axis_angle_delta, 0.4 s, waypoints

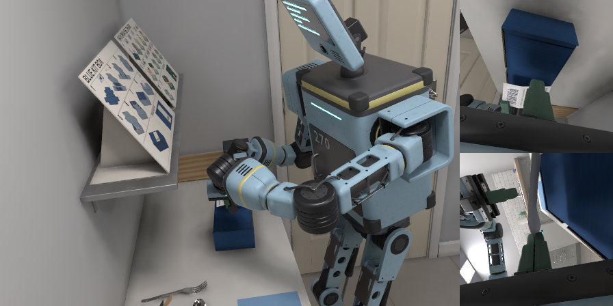R 328 -160 1010, 24 95 -21, -4 -21 -98, 0. L 424 -53 1028, -15 -49 -86, 94 -34 3, 0. Base. Camera 736 1066 1759, -26 -86 -43, -94 34 -11

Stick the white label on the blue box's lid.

right position: 0.6 -0.2 -3.4; rotation: 0.91 0.36 0.20 7.0; gripper: 0.0
left position: -0.1 -6.2 -2.1; rotation: 0.00 0.15 0.99 0.7
base: 0.0 0.0 0.0
